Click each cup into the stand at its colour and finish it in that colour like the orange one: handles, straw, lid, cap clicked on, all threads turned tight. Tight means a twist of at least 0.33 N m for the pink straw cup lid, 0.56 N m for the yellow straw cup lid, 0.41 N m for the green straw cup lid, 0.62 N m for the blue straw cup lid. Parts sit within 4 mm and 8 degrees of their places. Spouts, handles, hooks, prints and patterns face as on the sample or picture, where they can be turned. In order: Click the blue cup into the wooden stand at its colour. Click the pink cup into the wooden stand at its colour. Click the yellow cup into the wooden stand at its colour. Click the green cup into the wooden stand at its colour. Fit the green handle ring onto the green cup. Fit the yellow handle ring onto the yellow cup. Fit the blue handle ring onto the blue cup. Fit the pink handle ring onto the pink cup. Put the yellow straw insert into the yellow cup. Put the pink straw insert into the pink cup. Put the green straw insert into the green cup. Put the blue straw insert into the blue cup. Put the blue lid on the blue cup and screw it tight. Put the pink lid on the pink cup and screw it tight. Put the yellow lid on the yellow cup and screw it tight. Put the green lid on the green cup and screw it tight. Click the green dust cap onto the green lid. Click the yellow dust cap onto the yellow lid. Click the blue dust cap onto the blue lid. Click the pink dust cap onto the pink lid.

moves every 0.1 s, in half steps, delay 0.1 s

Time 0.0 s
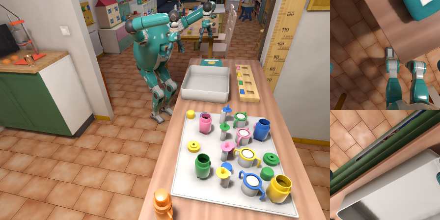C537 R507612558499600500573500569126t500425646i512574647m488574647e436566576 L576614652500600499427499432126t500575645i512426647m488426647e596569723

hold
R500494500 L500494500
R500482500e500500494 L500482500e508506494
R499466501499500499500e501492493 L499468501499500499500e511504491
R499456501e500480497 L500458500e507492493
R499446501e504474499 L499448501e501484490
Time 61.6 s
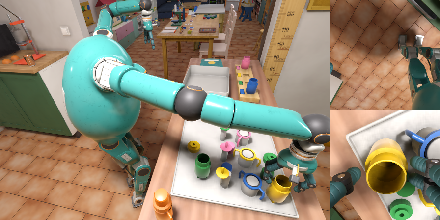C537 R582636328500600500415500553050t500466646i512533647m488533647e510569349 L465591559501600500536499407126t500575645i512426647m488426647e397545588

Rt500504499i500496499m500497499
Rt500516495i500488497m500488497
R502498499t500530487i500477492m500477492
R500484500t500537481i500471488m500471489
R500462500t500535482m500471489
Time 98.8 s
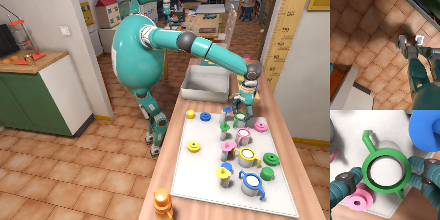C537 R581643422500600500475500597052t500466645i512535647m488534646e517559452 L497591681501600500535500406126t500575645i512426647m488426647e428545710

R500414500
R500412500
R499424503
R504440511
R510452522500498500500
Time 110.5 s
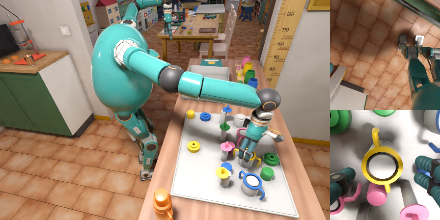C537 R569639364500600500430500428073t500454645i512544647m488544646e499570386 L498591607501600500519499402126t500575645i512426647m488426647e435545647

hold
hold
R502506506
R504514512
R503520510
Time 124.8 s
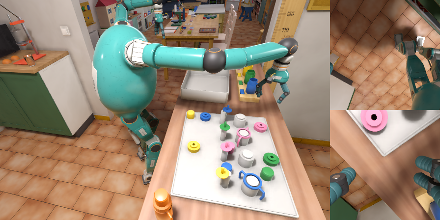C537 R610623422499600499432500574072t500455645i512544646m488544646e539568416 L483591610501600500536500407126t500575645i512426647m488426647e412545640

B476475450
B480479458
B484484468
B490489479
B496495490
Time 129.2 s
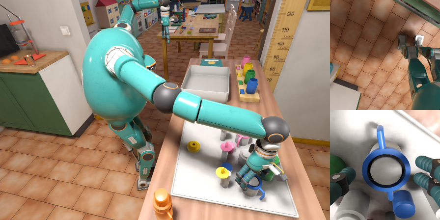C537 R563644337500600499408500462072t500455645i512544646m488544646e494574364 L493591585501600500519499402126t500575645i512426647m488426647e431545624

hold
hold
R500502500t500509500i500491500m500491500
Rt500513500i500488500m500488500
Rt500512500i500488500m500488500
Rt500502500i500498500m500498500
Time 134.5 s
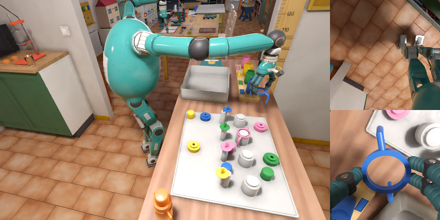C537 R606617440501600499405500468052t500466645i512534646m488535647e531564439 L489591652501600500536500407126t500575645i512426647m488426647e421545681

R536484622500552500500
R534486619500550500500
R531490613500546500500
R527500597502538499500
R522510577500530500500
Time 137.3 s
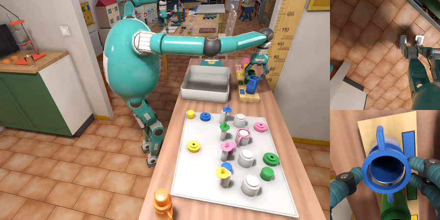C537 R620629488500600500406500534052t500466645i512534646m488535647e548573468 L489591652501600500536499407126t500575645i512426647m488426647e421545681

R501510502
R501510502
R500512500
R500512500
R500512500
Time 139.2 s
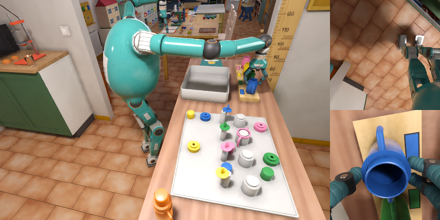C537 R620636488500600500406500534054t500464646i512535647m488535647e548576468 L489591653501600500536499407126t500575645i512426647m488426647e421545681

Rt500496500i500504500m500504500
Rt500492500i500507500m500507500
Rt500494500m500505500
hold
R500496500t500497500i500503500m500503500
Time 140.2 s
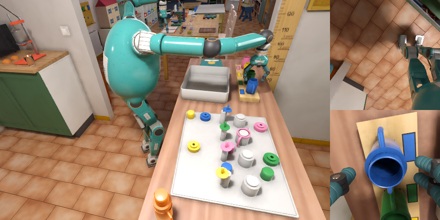C537 R619628486500600500406500535072t500455645i512544647m488544647e547572466 L489591653501600500536499407126t500575645i512426647m488426647e421545681

R459432413500512500500
R450454397500514500500
R448470389500516500500
R447484388500516500500
R447490388501516502500
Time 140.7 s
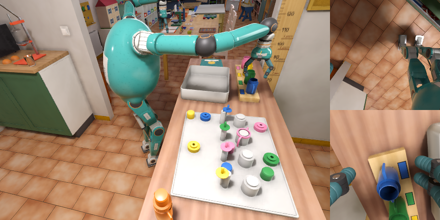C537 R606611459501600500412501548073t500455645i512544647m488544647e532562441 L489591652501600500536499407126t500575645i512426647m488426647e421545681

R445494389501518502500
R446498386500518500500
R446502386500518500500
R446502386500518500500
R446508386500518500500
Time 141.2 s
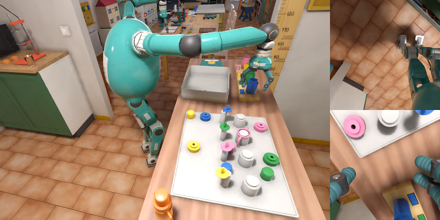C537 R591610428500600500421500562073t500455645i512544647m488544647e515555427 L489591652501600500536499407126t500575645i512426647m488426647e420545681

R447518388500516500500
R451536395500516500500
R455556406500516500500
R466576430498512501500
R479588454498510501500
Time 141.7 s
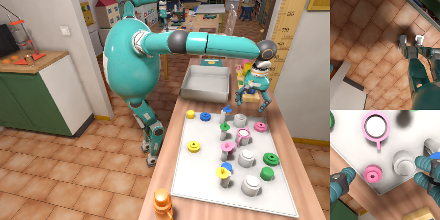C537 R579618402501600500431500572073t500455645i512544647m488544647e507551424 L489591652501600500536499407126t500575645i512426647m488426647e420545681

R490584474500508500500
R494568485500506500500
R497548495
R500530500
R500514500
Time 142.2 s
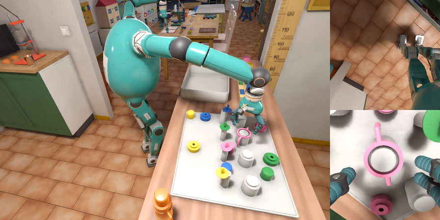C537 R575637395500600500436500577073t500455645i512544647m488544647e509558423 L489591652501600500536499407126t500575645i512426647m488426647e421545681

hold
hold
R500508496
R500516491
R501522493
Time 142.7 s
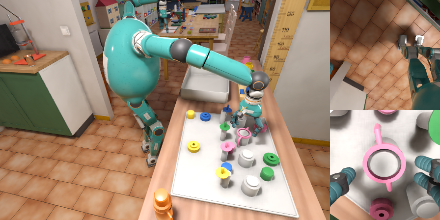C537 R575641394500600500436500577073t500455645i512544647m488544647e510560423 L489591653501600500536499407126t500575645i512426647m488426647e421545681

R502522499
R500516500
R500510500
hold
R500502500
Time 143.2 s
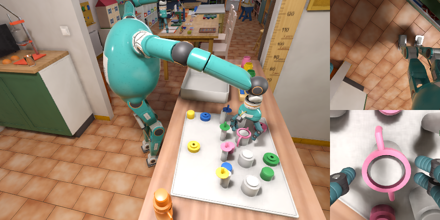C537 R575645394500600500436500577073t500455645i512544647m488544647e511562423 L489591652501600500536499407126t500575645i512426647m488426647e421545681

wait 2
R500502500t500509500i500492500m500492500
Rt500512500i500488500m500488500
R502502499t500512500i500488500m500488500
Rt500502500i500498500m500498500
Rt500506499i500496499m500496499
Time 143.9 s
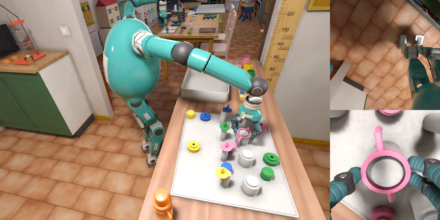C537 R576645393500600500436500577055t500464646i512535647m488536647e511563424 L489591652501600500536499407126t500575645i512426647m488426647e421545681

Rt500511498i500493499m500492499
R500498500t500514497i500490498m500490498
R500484500m500490498
R500466500t500514497i500489498m500488498
R498436501
R498408501
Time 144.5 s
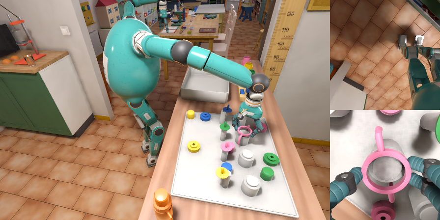C537 R576638393500600500436500577052t500466645i512534646m488535646e510559423 L489591652501600500536500407126t500575645i512426647m488426647e421545681

R500394500
R500396500
R499420498
R499448498
R500476500
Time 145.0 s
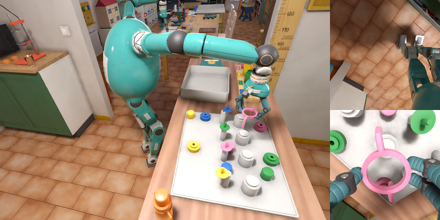C537 R575615393500600500436500577052t500466645i512534646m488535646e507552424 L489591653501600500536499407126t500575645i512426647m488426647e421545681

hold
hold
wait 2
B500500501
B503503508
B510509522
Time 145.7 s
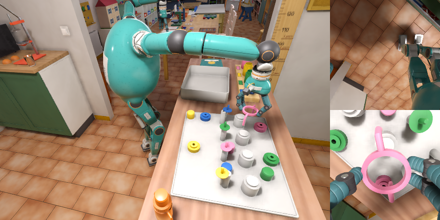C537 R576613394500600500435500576052t500466645i512534646m488535646e507551424 L489591653501600500536500407126t500575645i512426647m488426647e420545681

B517517538
B523523552
B526528561
B528530567
B529531570
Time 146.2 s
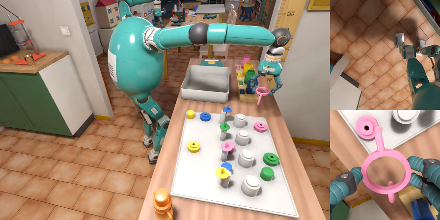C537 R611613441500600500421500562052t500466645i512534646m488535646e537551457 L472591677501600500554500416126t500575645i512426647m488426647e399545691

B529530568
B526528562
B522523552
B517517539
B510510524
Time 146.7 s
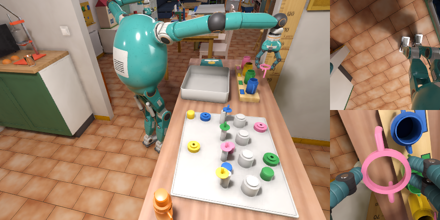C537 R634613496500600500410500544052t500466645i512534646m488535646e558552493 L451592698501600500570499429126t500575645i512426647m488426647e379545696

B503504510
hold
hold
hold
hold
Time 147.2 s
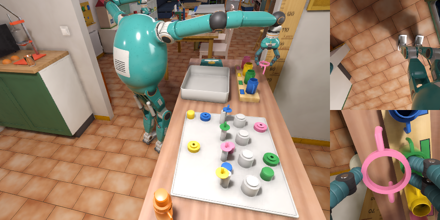C537 R637613502500600500409500542052t500466645i512534646m488535646e562551501 L448591700501600500572499431126t500575645i512426647m488426647e374545696

hold
hold
hold
hold
R500500504
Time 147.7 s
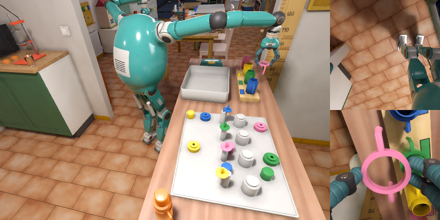C537 R637613503500600500409500542052t500466645i512534646m488535646e562551501 L448591700501600500572500431126t500575645i512426647m488426647e374545696

R501498516
R502498534
R504498562
R506498586500498500500
R505498606
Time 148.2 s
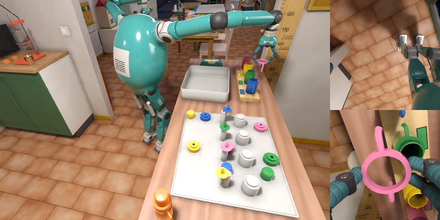C537 R637613513500600500409500541052t500466645i512534646m488535646e563552502 L448591700501600500572500431126t500575645i512426647m488426647e374545696

R506500618500498500500
R508500622500498500500
R508500624502498500500
R508502624502498498500
R508506620500496498500
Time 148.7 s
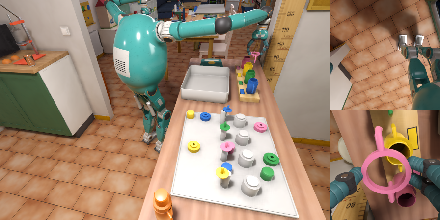C537 R640613549501600500408501539052t500466645i512534646m488535646e572561515 L448591700501600500572500431126t500575645i512426647m488426647e374545696

R505512608
R504520594
R505528572
R503534550
R502540530
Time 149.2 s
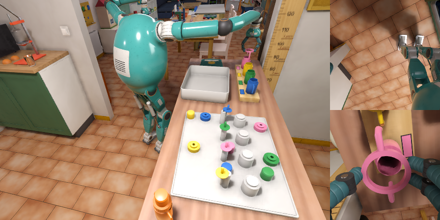C537 R641618571501600500408501538052t500466645i512534646m488535646e578566529 L448591700501600500572500431126t500575645i512426647m488426647e374545696

R501544514
R500536504
R500526500
R500514500
hold
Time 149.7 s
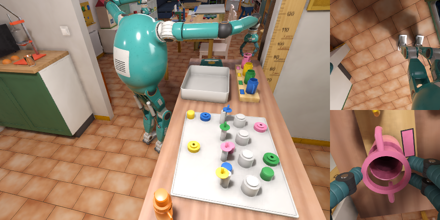C537 R641627574501600500408501538052t500466645i512534646m488535646e578571531 L448591700501600500572499431126t500575645i512426647m488426647e374545696

hold
hold
R502504498500498502500
R502508498498498502500
R500510500
R500508500
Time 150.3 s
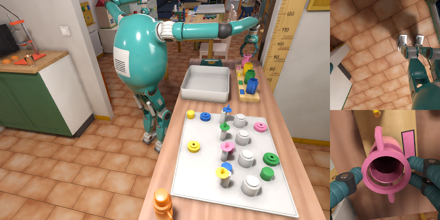C537 R641628573500600499407501537052t500466645i512534646m488535646e579571532 L448591700501600500572499431126t500575645i512426647m488426647e374545696

R500510500
R500510500
R500512500
R500512500
R500510500
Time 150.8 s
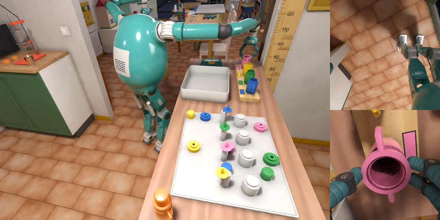C537 R641631573500600499407501537052t500466645i512534646m488535646e579572532 L448591700501600500572499431126t500575645i512426647m488426647e374545696

R500510500
R500510500
R500510500
R500510502
R500512502
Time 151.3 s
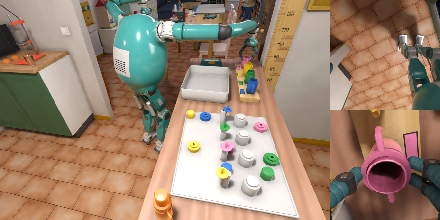C537 R641634573500600499407501537052t500466645i512534646m488535646e579574532 L448591700501600500572499431126t500575645i512426647m488426647e374545696

R500510500
R500510498
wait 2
R500502500t500510498i500492499m500491499
Rt500503500i500497500m500497500
R500500500t500499500i500501500m500501500
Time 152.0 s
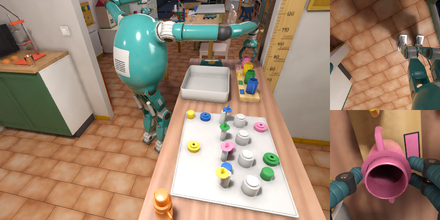C537 R641636573500600499407501537055t500464645i512535646m488536647e579575532 L448591700501600500572499431126t500575645i512426647m488426647e374545696

Rt500498500i500502500m500502500
Rt500497500i500504500m500504500
Rt500496500i500504500m500504500
Rt500492500i500507500m500507500
R500500500t500494500m500505500
Rm500503500
R500498500t500499500i500501500m500499500
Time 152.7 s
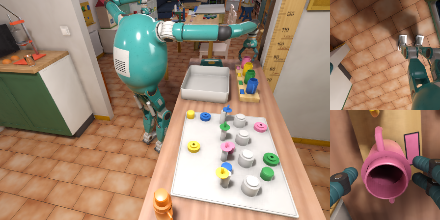C537 R641636573500600499407501537068t500457645i512542646m488542647e579575532 L448591700501600500572499431126t500575645i512426647m488426647e374545696

R500490500t500501500i500499500m500499500
R500476500i500499500
R500458500
R500446500
R500452500
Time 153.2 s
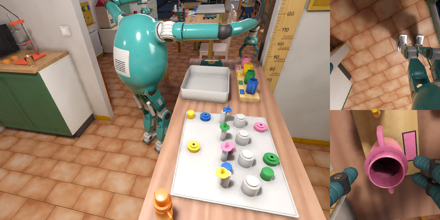C537 R641628573501600499407501537068t500457645i512542646m488542647e579571532 L448591700501600500572499431126t500575645i512426647m488426647e374545696

R500466500
R500484500
hold
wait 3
R500500502
hold
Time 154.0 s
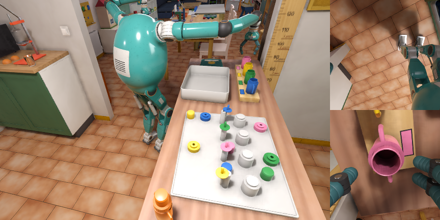C537 R641623574500600499407501537068t500457645i512542646m488542647e579569532 L448591700501600500572499431126t500575645i512426647m488426647e374545696

hold
hold
B498498496
B492493484
R500500498 B483486468
B475479453
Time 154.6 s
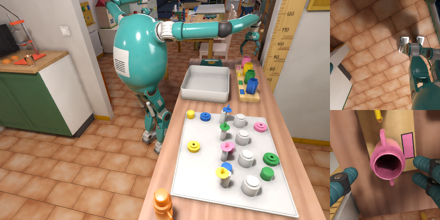C537 R640623566500600499408501540068t500457645i512542646m488542647e576569522 L451592698501600500570499428126t500575645i512426647m488426647e379545695

B468474441
B465472434
B464471433
B465472436
R499500503 B469475443
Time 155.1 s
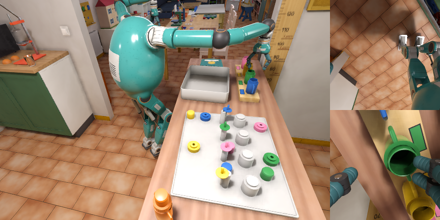C537 R628623498500600499420501560068t500457645i512542646m488542647e554569470 L474591671501600500551500414126t500575645i512426647m488426647e404545686

B476481454
B484487469
B493494485
B498497493
B497493488
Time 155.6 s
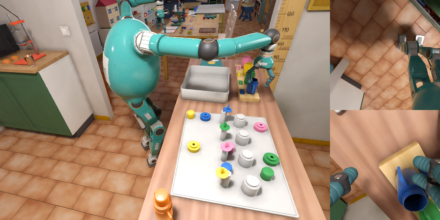C537 R614623464500600500428501570068t500457645i512542646m488542647e541569450 L483591654501600500540500408126t500575645i512426647m488426647e414545680

B493485476
B489478465
B486473456
B483470449
B482468446
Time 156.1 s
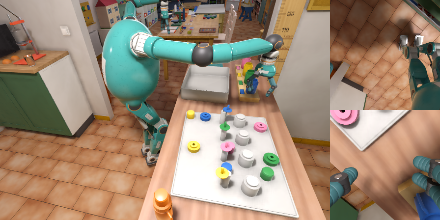C537 R602623432500600499437501578068t500457645i512542646m488542647e525569423 L496591637501600500529499404126t500575645i512426647m488426647e432545669

B482468445
B483468446
B484470450
B486474456
B489479464
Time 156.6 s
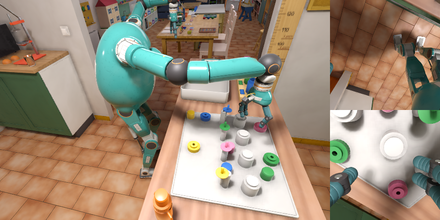C537 R576623387500600499453501588068t500457645i512542646m488542647e502569396 L509591608501600500511500401126t500575645i512426647m488426647e450545653

B492485473
B495491485
hold
hold
hold
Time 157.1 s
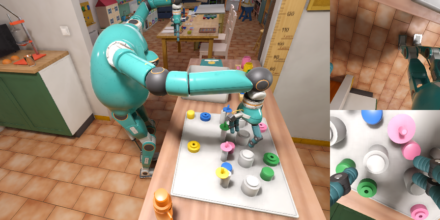C537 R561623368500600499460501592068t500457645i512542646m488542647e488569383 L513591594501600500502500400126t500575645i512426647m488426647e459545644

hold
hold
R491498489500502500500
R482496478500506500500
R466498460500516500500
